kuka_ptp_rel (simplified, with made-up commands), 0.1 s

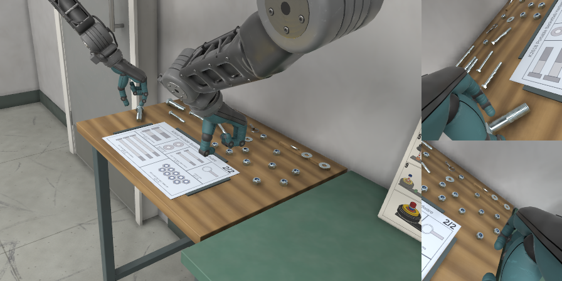R joints 11 74 -88 137 -26 -64 100, 213 -236 128, 0 0 -100, 100 3 0, 22, tips 16 21 106, 17 73 108, 6 43 74, -10 40 66. L joints -4 71 -62 114 -18 -23 70, 270 279 48, 0 1 -100, -86 50 0, 18, tips 15 -24 125, 15 -69 125, 6 -43 74, -10 -40 66. Torso joints 531. Base. Camera -296 -847 568, 55 70 -46, 80 -59 5

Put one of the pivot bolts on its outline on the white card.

R: GRIP(22.8)
L: PTP_REL {A1 0.43, A2 -0.47, A3 -0.29, A4 -0.22, A5 0.48, A6 -0.19, A7 -0.55}
L: GRIP(18.0)
